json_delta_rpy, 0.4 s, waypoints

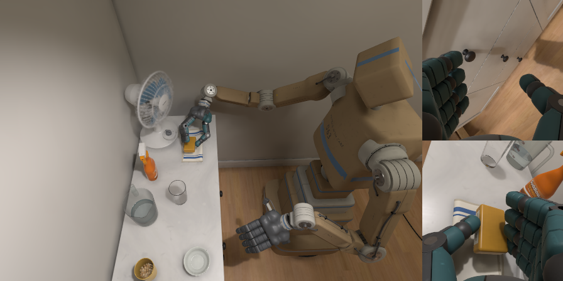R 737 -125 874, 35 80 -48, 88 -11 46, 39, tips 0 -34 179, 43 30 183, 14 30 183, -14 30 183, -43 31 183. L 471 303 734, 61 0 -79, -68 -51 -52, 89, tips 0 59 181, 43 -56 184, 14 -56 184, -14 -56 184, -43 -56 184. Camera 647 611 1809, -1 -61 -79, -100 3 -2

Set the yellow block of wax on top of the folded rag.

{"right": {"position": {"x": -2.1, "y": -16.7, "z": -1.1}, "rotation": {"roll": 0.0, "pitch": 0.0, "yaw": 1.9}, "grip": 0.15, "thumb": {"thumb_x": 0.0, "thumb_y": 17.6, "thumb_z": -5.0}, "index": {"index_x": 0.0, "index_y": -7.1, "index_z": -2.0}, "middle": {"middle_x": 0.0, "middle_y": -7.1, "middle_z": -2.0}, "ring": {"ring_x": 0.0, "ring_y": -7.1, "ring_z": -2.0}, "little": {"little_x": 0.0, "little_y": -8.0, "little_z": -2.0}}, "left": {"position": {"x": 0.7, "y": 0.5, "z": -0.3}, "rotation": {"roll": -0.3, "pitch": 0.4, "yaw": -0.2}, "grip": 0.58, "thumb": {"thumb_x": 0.0, "thumb_y": 1.2, "thumb_z": -0.2}, "index": {"index_x": 0.0, "index_y": -0.2, "index_z": 0.0}, "middle": {"middle_x": 0.0, "middle_y": -0.2, "middle_z": 0.0}, "ring": {"ring_x": 0.0, "ring_y": -0.2, "ring_z": 0.0}, "little": {"little_x": 0.0, "little_y": -0.2, "little_z": 0.0}}}
